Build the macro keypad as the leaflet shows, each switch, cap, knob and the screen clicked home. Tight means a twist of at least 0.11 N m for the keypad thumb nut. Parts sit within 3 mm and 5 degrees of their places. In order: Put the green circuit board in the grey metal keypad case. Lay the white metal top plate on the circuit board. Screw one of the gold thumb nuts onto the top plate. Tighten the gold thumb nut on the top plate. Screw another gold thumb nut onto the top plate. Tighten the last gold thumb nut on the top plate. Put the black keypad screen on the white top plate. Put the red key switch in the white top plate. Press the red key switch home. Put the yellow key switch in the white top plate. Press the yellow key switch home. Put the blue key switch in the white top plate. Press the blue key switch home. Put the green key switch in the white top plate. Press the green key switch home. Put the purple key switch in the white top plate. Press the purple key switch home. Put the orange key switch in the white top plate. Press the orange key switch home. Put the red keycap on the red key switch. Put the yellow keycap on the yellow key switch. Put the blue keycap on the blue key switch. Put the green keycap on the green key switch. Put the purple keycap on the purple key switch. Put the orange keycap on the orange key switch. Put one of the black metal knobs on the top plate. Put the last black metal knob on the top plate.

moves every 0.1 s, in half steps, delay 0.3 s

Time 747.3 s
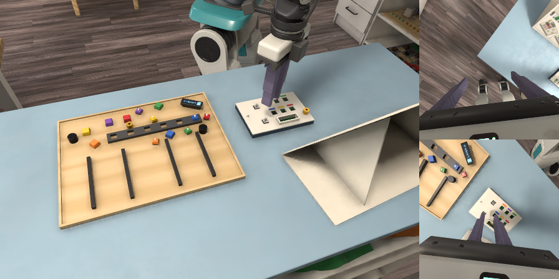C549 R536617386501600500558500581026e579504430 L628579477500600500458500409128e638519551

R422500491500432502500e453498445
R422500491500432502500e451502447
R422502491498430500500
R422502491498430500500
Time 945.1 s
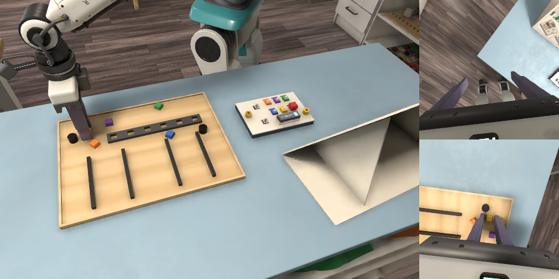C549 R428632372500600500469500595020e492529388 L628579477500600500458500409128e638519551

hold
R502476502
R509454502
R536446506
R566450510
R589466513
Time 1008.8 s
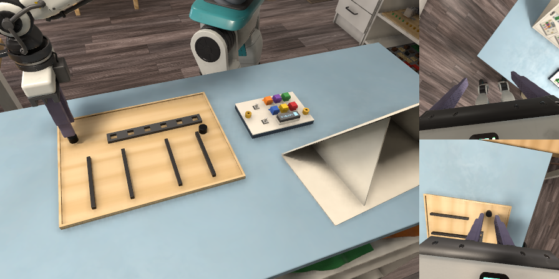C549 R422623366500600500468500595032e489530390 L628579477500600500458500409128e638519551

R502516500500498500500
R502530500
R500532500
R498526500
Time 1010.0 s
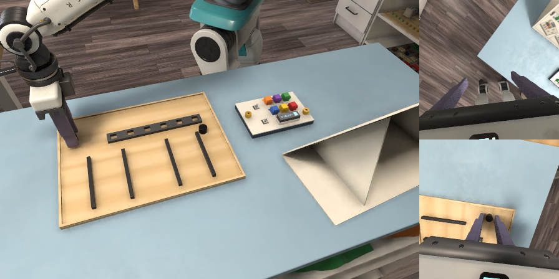C549 R422631366500600500467500594032e485532391 L628579477500600500458500409128e638519551

hold
hold
hold
hold
hold
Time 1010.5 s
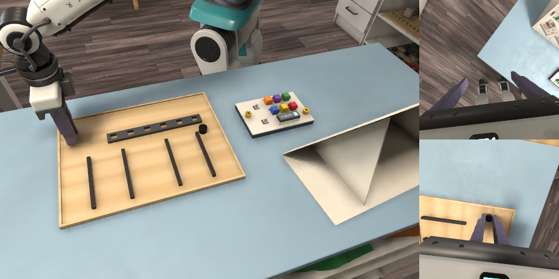C549 R422631366500600500467500594020e485532391 L628579477500600500458500409128e638519551

R502474502
R511450502
R540444505
R568452509
R591466512
R604482516
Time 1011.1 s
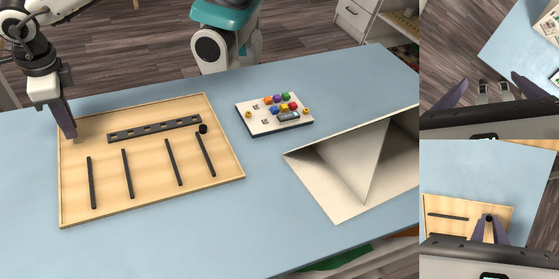C549 R424624366500600500467500595020e489530389 L628579477500600500458500409128e638519551

R610488516
R612490516
R612492514
R610492514
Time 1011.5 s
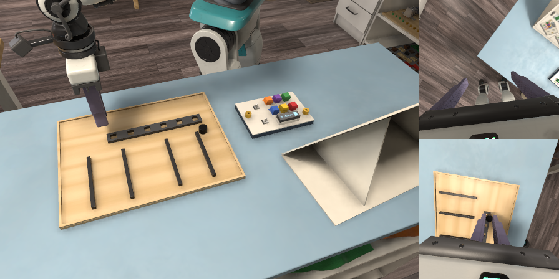C549 R444618369499600499467501595020e510523386 L628579477500600500458500409128e638519551

R610494516
R610496516e594482534
R610496516
R610496514
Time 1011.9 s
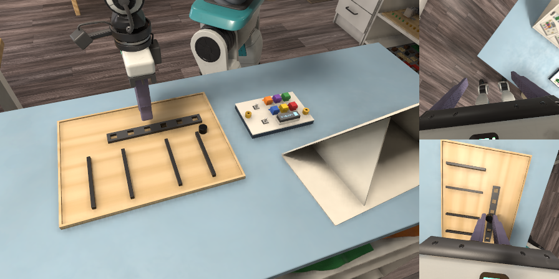C549 R468615372499600499467501595020e532516389 L628579477500600500458500409128e638519551

R610498514
R610500514502502498500
R608502515
R608502515
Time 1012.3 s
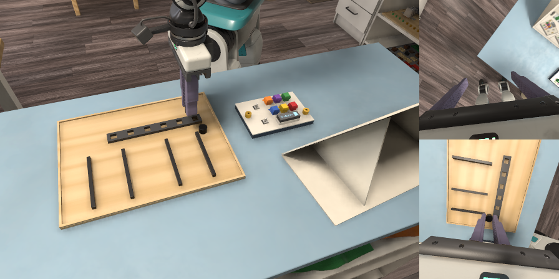C549 R493615375499600499467500594020e553512398 L628579477500600500458500409128e638519551

R610502514500500500500
R608502515
R591514514
R572528510
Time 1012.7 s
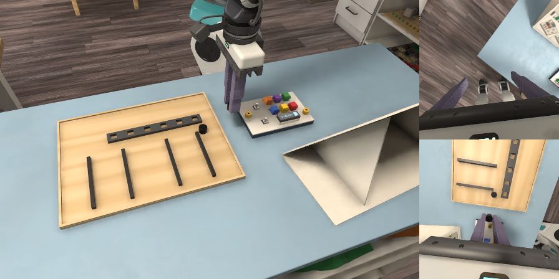C549 R517615378500600500468500595020e569509412 L628579477500600500458500409128e638519551

R542538505
R519538502
R504524499
hold
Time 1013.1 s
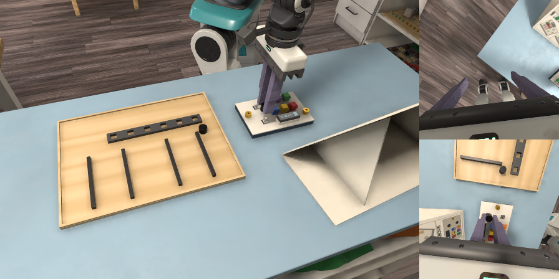C549 R535619381500600500468500595020e579511426 L628579477500600500458500409128e638519551

R500500500
hold
R500502500
R500506500
R498512500500502500500
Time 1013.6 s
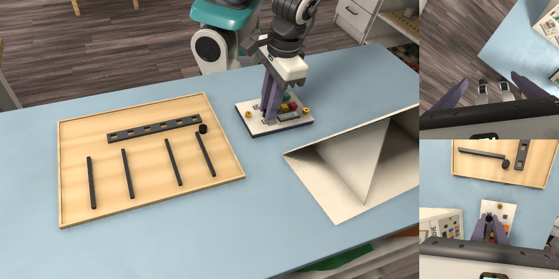C549 R536623381500600500468500595020e580514426 L628579477500600500458500409128e638519551

R498512500500516500500
R500508500500530500500
R500506500500536500500
R500508500500532500500
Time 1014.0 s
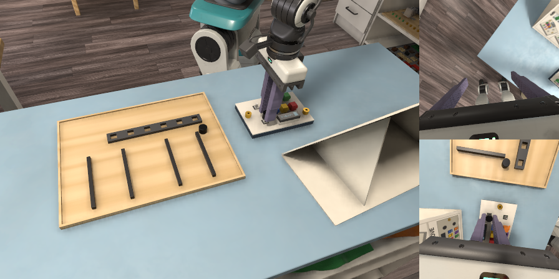C549 R536625381500600500470500596020e580515425 L628579477500600500458500409128e638519551

R500504500500504500500
R500500500500476500500
R500500500500466500500
R500500500500466500500
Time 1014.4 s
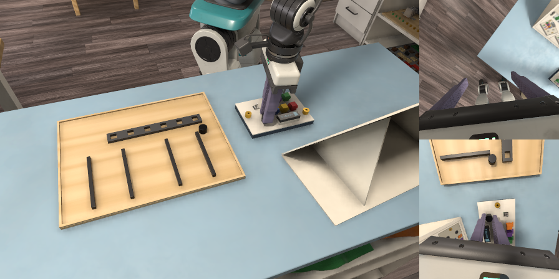C549 R536627381500600500492500600020e580516425 L628579477500600500458500409128e638519551

R500500500500478500500
hold
hold
R500504500
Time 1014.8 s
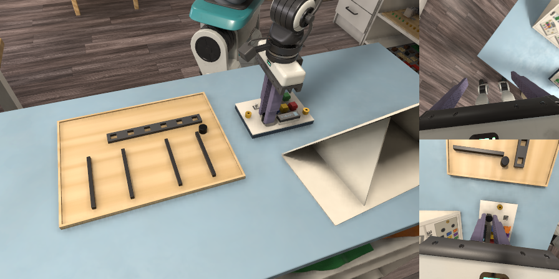C549 R536627381500600500469500595020e580516425 L628579477500600500458500409128e638519551

R500510500e497500495
R500516500
R500518500
R500522500
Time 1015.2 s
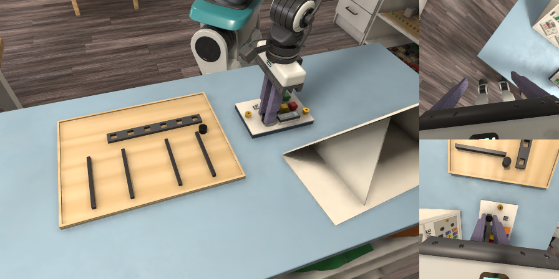C549 R536627381500600500468500595020e580516425 L628579477500600500458500409128e638519551

R500526500
R500524500
hold
hold
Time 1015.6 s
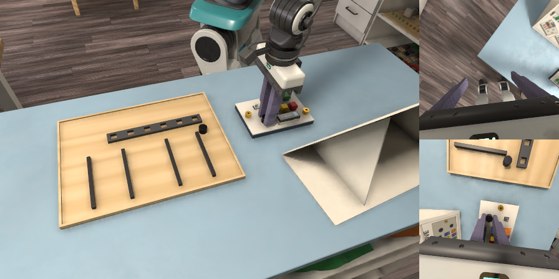C549 R536629381500600499468501595021e580517424 L628579477500600500458500409128e638519551

R500510500
R500504500
R500498500
R500490500
hold
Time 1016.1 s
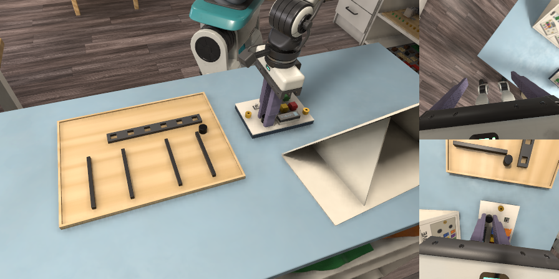C549 R536630381500600500468500595020e580518423 L628580477500600500458500409128e638519551

hold
hold
hold
R500496500
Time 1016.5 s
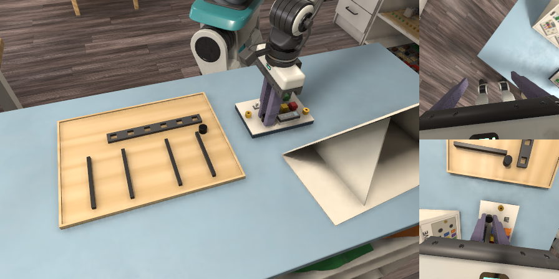C549 R536629381500600500468500595020e580517424 L628579477500600500458500409128e638519551

hold
hold
R500500500
R500504500500500500510
R500504500500500500507
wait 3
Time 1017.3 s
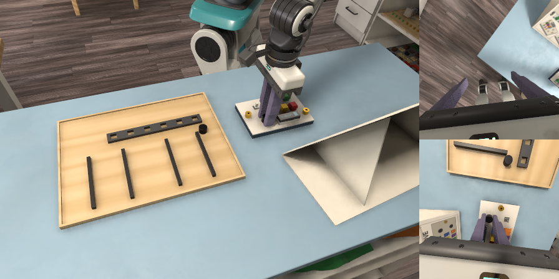C549 R536629381500600500468500595020e580517424 L628579477500600500458500409128e638519551

hold
R498496502
R498480500
R496462499
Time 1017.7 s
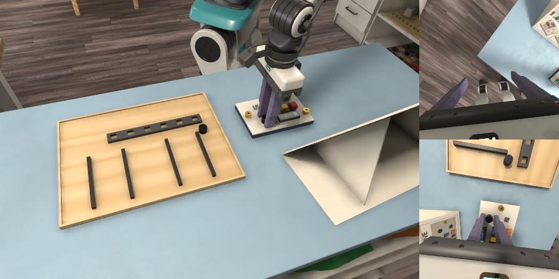C549 R536629381500600500468500595027e580517423 L628579477500600500458500409128e638519551

R479450497
R455450492
R429470487
R413492485
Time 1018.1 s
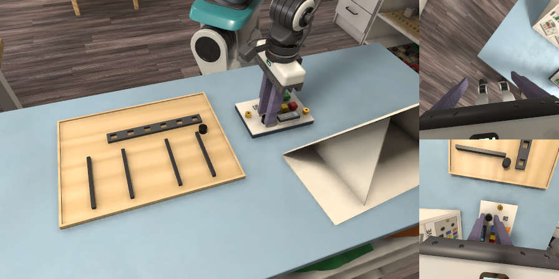C549 R536625381500600500468500595027e580515425 L628579477500600500458500409128e638519551

R406504484
R406508482
R408510484e438512436
R415512486
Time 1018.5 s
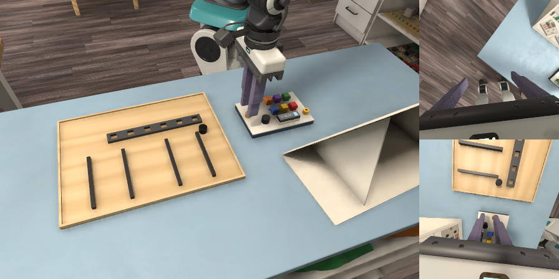C549 R522618379500600500468500595027e573512417 L628579477500600500458500409128e638519551

R442520490
R470524493
R489516496
hold
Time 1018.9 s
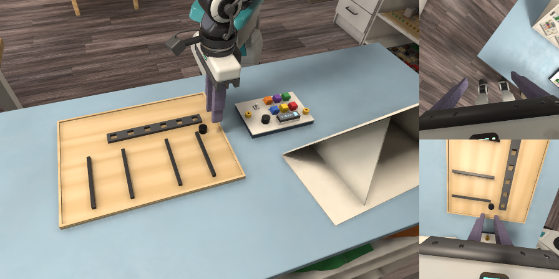C549 R502620376501600500468500595027e560515403 L628579477500600500458500409128e638519551

hold
hold
R500514500500498500500
R500528500
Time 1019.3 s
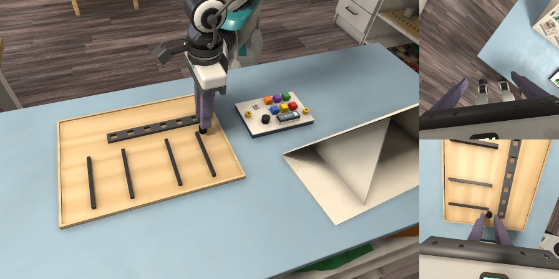C549 R498624375500600500468500595027e557517399 L628579477500600500458500409128e638519551

R498532500
R498526500
R500516500
R500508500
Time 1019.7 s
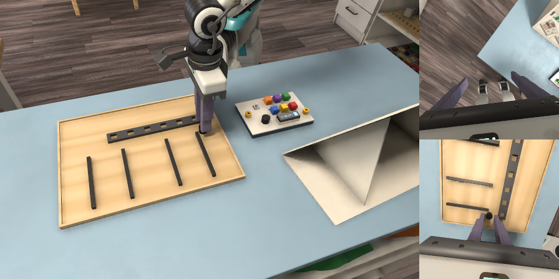C549 R498628375500600500467500595027e556519399 L628579477500600500458500409128e638519551

hold
hold
R500500500500500502473
hold
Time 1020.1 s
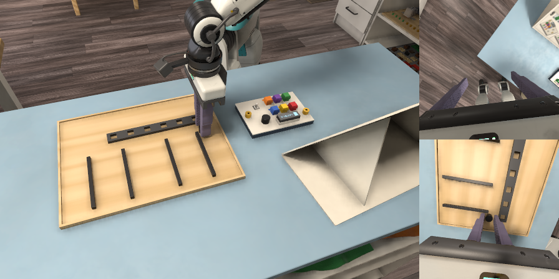C549 R498631375500600500467500594027e555521398 L628579477500600500458500409128e638519551

hold
hold
hold
hold
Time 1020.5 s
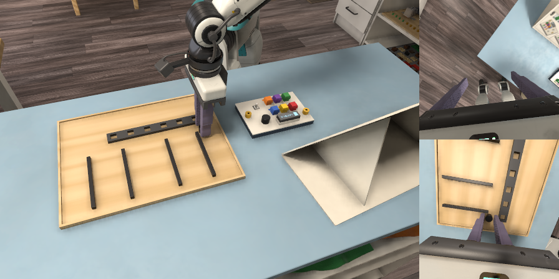C549 R497631375499600500467500595025e556521398 L628579477500600500458500409128e638519551

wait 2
R502476502
R507452505
R528442516
R552446529
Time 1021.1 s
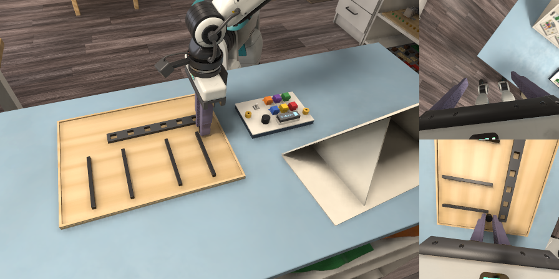C549 R498630375499600500467499594020e556521398 L628579477500600500458500409128e638519551

R573460541500500500500
R587476548
R591486551502502498500
R590492552
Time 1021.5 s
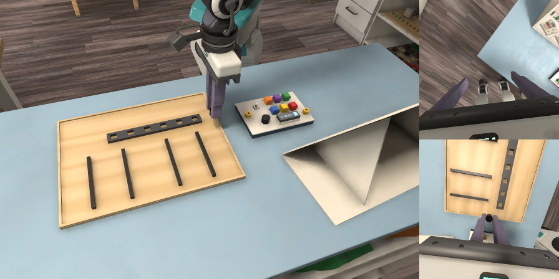C549 R506619379499600499467500594020e563514405 L628579477500600500458500409128e638519551

R578506546
R561522535
R535534519
R514538507
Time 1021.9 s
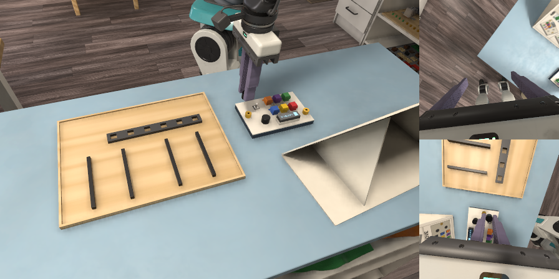C549 R525616390500600499468501595020e577508423 L628579477500600500458500409128e638519551

R502524502
R500508500
hold
hold
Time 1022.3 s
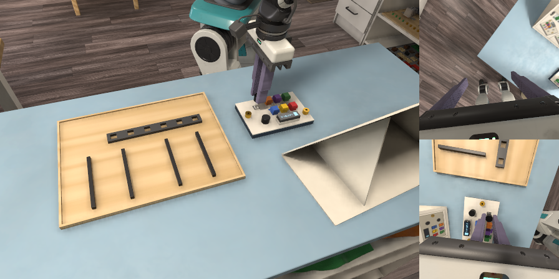C549 R532623394500600500468500595020e581511430 L628579477500600500458500409128e638519551

R500506498
R500512498500502500500
R500512500500516500500
R500508500500530500500
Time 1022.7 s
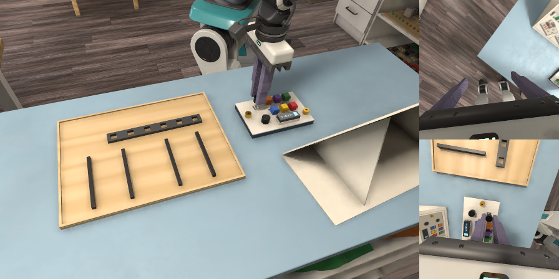C549 R532623394500600500468500595020e581511429 L628579477500600500458500409128e638519551

R500506500500536500500e497494495
R500506500500532500500
R500504500500504500500
R500502500500476500500
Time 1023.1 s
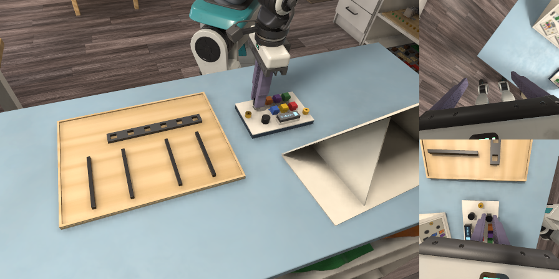C549 R532626394500600500483500599020e581513428 L628579477500600500458500409128e638519551

R500500500500466500500
R500500500500466500500
R500500500500478500500
hold
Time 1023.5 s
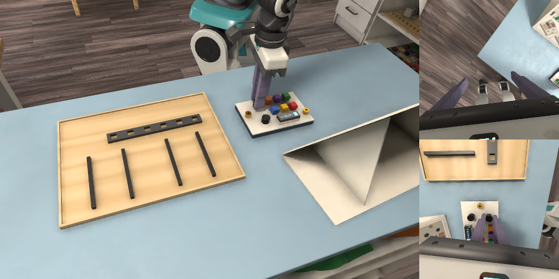C549 R532626394500600500481500598020e581513427 L628579477500600500458500409128e638519551

hold
R500504500
R500510500
R500516500
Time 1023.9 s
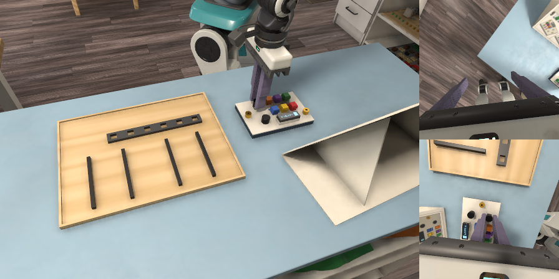C549 R532626394500600500468500595020e581514428 L628579477500600500458500409128e638519551

R500518500
R500520500
R500524500
R500524500
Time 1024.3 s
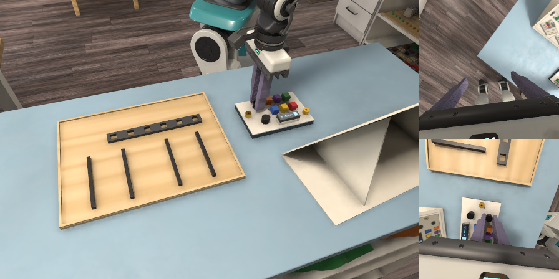C549 R532628394500600500468500595020e581515427 L628579477500600500458500409128e638519551

hold
hold
hold
R500510500
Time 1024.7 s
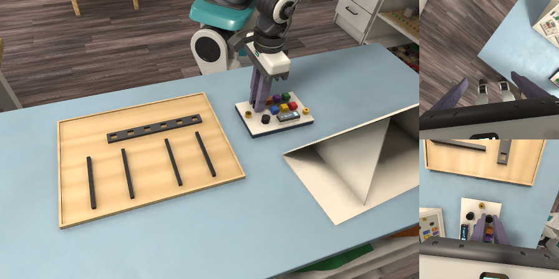C549 R532630394500600500468500595021e581516427 L628580477500600500458500409128e638519551

R500504500
R500498500
R500490500
hold
hold
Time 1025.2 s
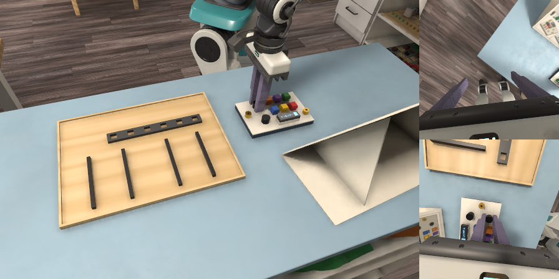C549 R532630394500600500468500595020e581516427 L628580477500600500458500409128e638519551

hold
hold
hold
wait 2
R500502500
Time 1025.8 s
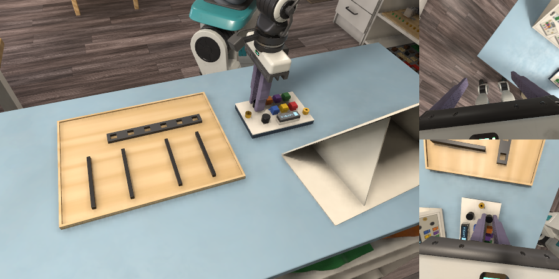C549 R532629394500600500468500595020e581516427 L628579477500600500458500409128e638519551

R500506500500500500510
R500504500500500500507
hold
hold
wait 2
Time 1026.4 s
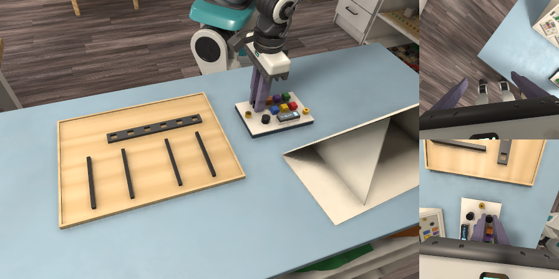C549 R532630394501600500468500595020e581516427 L628579477500600500458500409128e638519551

R500498502
R498482502e502480508
R500460500e496464511
R500440502
R498428509500500500523
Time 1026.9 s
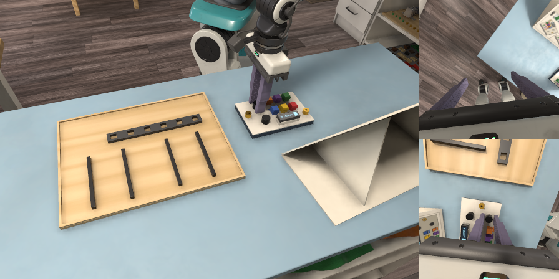C549 R532629394500600500468500595027e581516427 L628579477500600500458500409128e638519551

R494428526
R488436546
R482450564
R482466564502500502500
